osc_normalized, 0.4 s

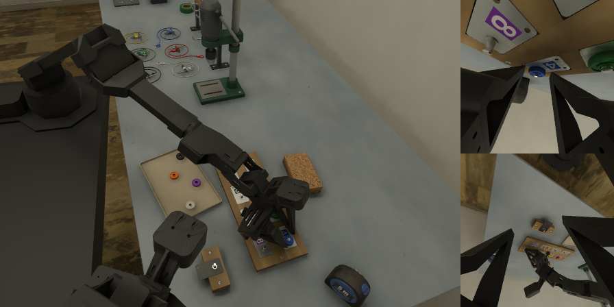R 318 -163 160, 17 20 -96, -77 64 0, 66. L 563 -34 27, 49 -50 -72, 71 70 0, 34. Camera 360 -272 612, 18 63 -76, 97 -22 4

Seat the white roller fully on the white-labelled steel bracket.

[0.000, 0.000, 0.000, 0.000, 0.000, 0.000, -1.00, -0.156, 0.120, 0.136, 0.095, 0.096, -0.012, -0.03]
